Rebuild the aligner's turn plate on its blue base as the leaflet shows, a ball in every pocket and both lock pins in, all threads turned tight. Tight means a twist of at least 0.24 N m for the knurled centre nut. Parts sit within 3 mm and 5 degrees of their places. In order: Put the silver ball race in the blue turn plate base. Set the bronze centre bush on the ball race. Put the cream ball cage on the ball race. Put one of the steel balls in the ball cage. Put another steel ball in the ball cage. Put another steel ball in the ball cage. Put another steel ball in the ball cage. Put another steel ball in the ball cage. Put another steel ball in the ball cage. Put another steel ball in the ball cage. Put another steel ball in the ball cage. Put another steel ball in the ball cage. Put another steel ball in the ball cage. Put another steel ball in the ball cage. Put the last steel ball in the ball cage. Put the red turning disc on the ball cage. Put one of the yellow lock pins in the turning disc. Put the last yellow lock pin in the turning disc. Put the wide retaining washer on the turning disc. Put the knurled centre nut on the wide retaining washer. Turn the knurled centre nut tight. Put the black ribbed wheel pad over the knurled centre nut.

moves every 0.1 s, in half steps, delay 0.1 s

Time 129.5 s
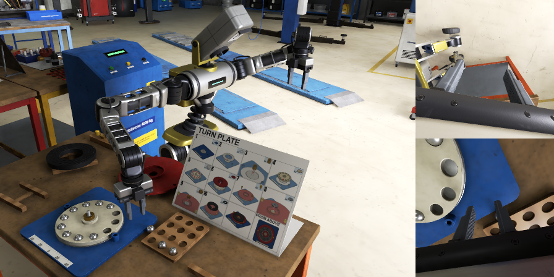C527 R446686478500600500578500563035e413621541 L595621620500600500555500416070e607598684

R539510481500470500500
R517504491498486499500
hold
hold
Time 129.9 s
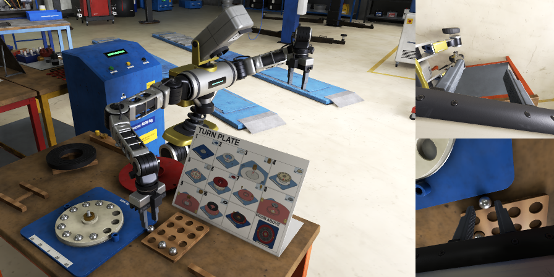C527 R456688473500600500558500581035e421623536 L595621620500600500555500416070e607598684

hold
R500514500
R500528500
R500532500
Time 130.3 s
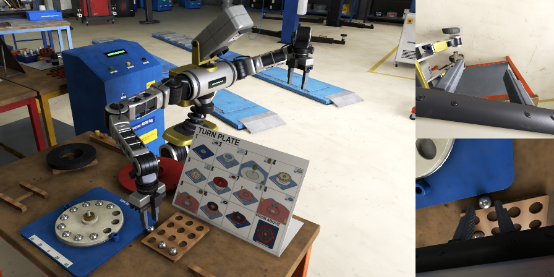C527 R456689473500600500558500581035e421623536 L595621620500600500555500416070e607598684

R500528500
R500516500
R500506500
hold
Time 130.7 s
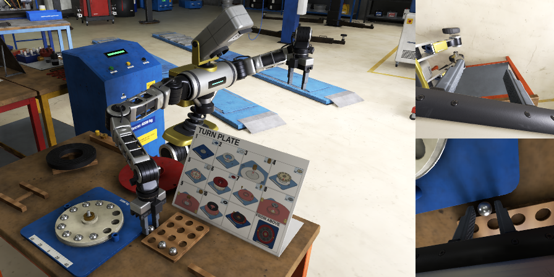C527 R456695473500600500558500581035e422624535 L595621620500600500555500416070e607598684

hold
R500500500500500500485
hold
hold
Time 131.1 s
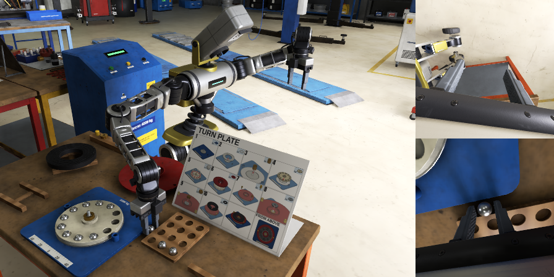C527 R456695473500600500558500581024e422624535 L595621620500600500555500416070e607598684

R500500500500500500493
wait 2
R500498500
R500486500
R496472502
R484458507
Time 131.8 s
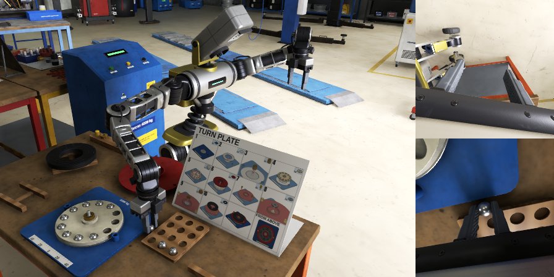C527 R456693473500600500558500581024e422624535 L595621620500600500555500416070e607598684

R466450515
R435460530
R408474544
R396482549e429484563
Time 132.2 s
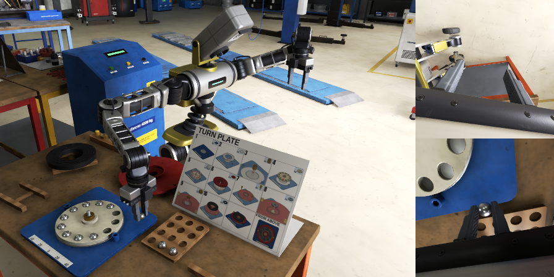C527 R445685478500600500558500581024e414621540 L595621620500600500555500416070e607598684

R400488546
R424510537
R449530524
R478530510
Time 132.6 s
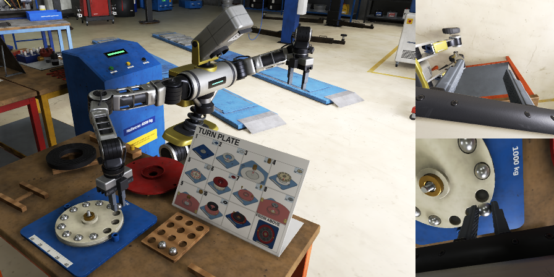C527 R427685487500600500558500581024e402618553 L595621620500600500555500416070e607598684

R492518502
R500514500
R500514500
R500510500
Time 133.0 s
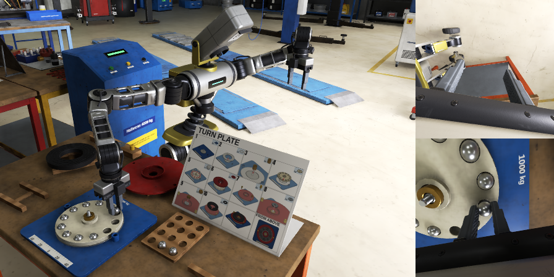C527 R425689488500600500558500581024e401618554 L595621620500600500555500416070e607598684

hold
hold
hold
R500500500500500500511
hold
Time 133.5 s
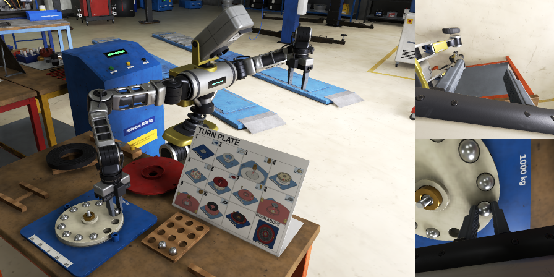C527 R425690488500600500558500581024e402618554 L595621620500600500555500416070e607598684

hold
hold
R500492500
R500478500
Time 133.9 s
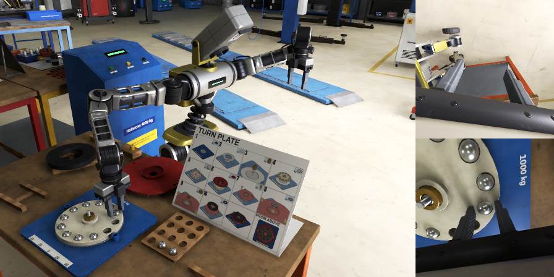C527 R425690488500600500558500581035e402618554 L595621620500600500555500416070e607598684

R512466491500502500500
R535460474498506496500
R562472452496510495500
R587494432495516493500
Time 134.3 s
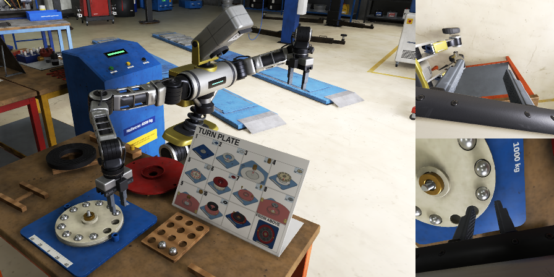C527 R430683484502600499561500579035e403618553 L595621620500600500555500416070e607598684

R603512421493520492500
R608518416491520492500
R605516417489520491500
R600514421489518491500
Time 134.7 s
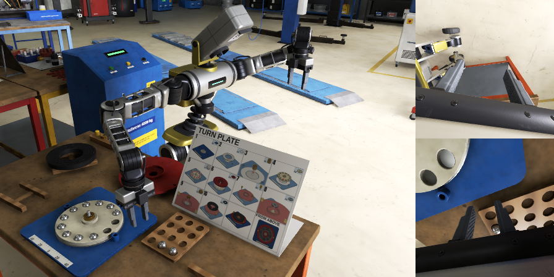C527 R451685467507600493571500570035e417622539 L595621620500600500555500416070e607598684

R583512435492516493500e581508459
R558508455493510496500e564506469
R532500472495506497500e537504484
hold
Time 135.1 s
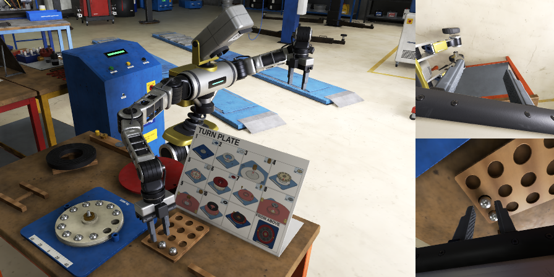C527 R467687455511599487578500562035e435625529 L595621620500600500555500416070e607598684

R502500497
hold
hold
R500514500
R498528499
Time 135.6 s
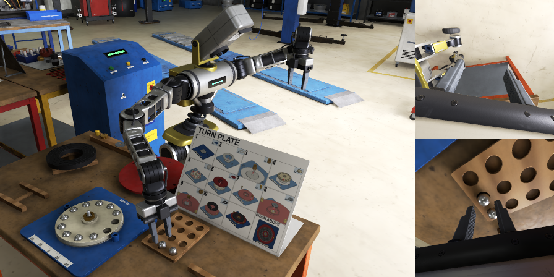C527 R468687454511599487578500562035e436625529 L595621620500600500555500416070e607598684

R500534500
R500528500
R500516500
hold
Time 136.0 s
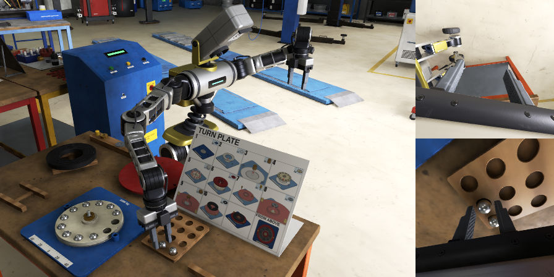C527 R468693454511599487578500562035e437627528 L595621620500600500555500416070e607598684

R500500500
hold
R500500500500500500485
hold
hold
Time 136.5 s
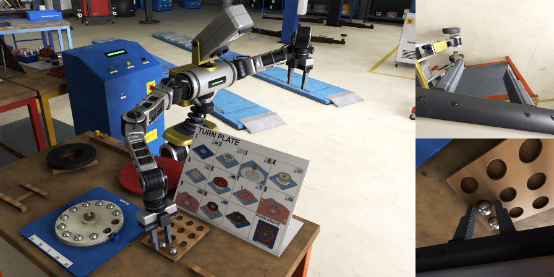C527 R468694454511599487578500562024e437627528 L595621620500600500555500416070e607598684

R500500500500500500493
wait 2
R500498500
R500488500
R497474501
R484460504
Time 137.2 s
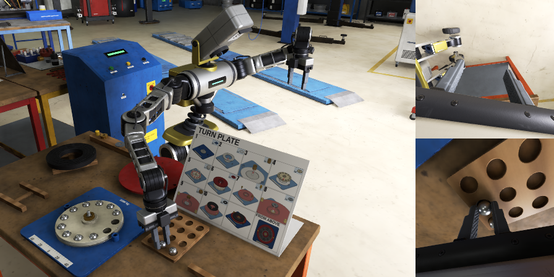C527 R468693454511599487578500562024e437627528 L595621620500600500555500416070e607598684

R465452510502500504500
R432464519506500506500
R403480525509500508500
R387488528509500508500
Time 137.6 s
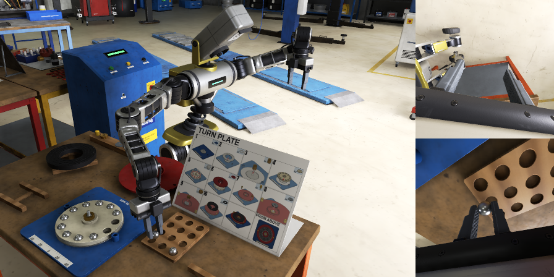C527 R460684457509599488578501562024e431624530 L595621620500600500555500416070e607598684

R388490531509500508500
R388490531511500509500
R395494527511500509500
R419514521509500505500
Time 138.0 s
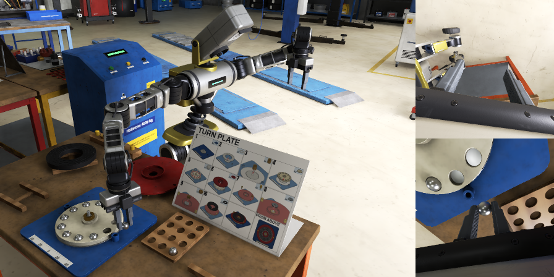C527 R436682463503600496578500562024e421622536 L595621620500600500555500416070e607598684

R445532515505500503500
R473532507
R492522502
R500518500
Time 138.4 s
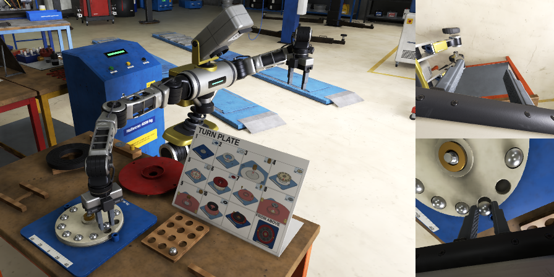C527 R423687466500600500578500562024e418622538 L595621620500600500555500416070e607598684

R501516498
hold
R500502500
hold
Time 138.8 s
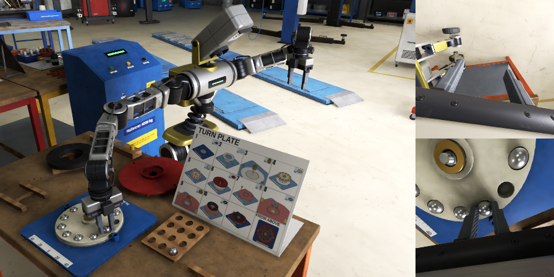C527 R423690466500600500578500562024e419623537 L595621620500600500555500416070e607598684

hold
R500500500500500500511
hold
hold
hold
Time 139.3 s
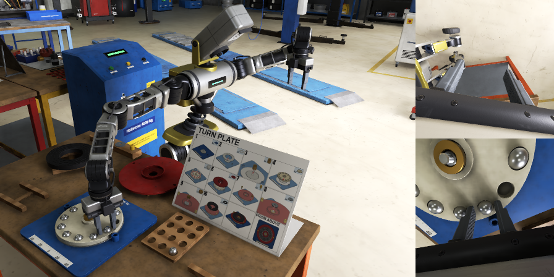C527 R423690466500600500578500562035e419623537 L595621620500600500555500416070e607598684

R500498500
R501486498
R505472499
R519462495498504499500
